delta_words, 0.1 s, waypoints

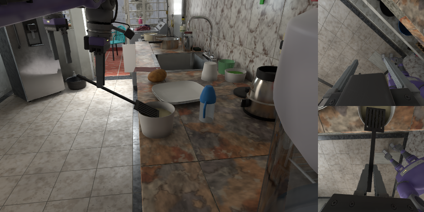R -182 212 613, -12 99 0, -1 0 -100, 13. L -362 173 784, 0 100 0, 78 0 -63, 80. Camera 383, -1 43 90, 100 2 0

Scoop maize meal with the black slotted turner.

R right 4 down 4 tipleft 1 close 13 L right 0
